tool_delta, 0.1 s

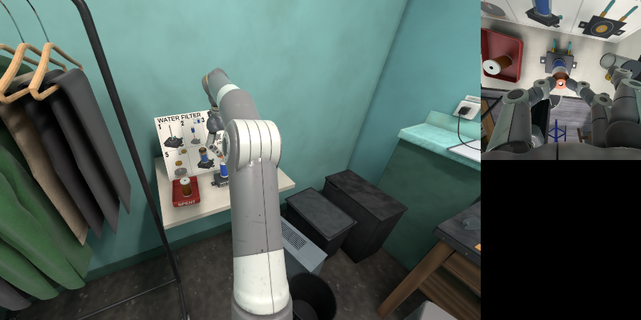R -74 434 727, 3 100 4, 86 -4 51, 16, tips 0 -21 176, 30 94 176, 0 19 177, -30 94 176. Base. Head -41 33. Camera 600, 0 55 83, 100 0 0

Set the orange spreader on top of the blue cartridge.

R500499513500500500485t500504498i500500500m500493497r500500500 B500500500 E501500
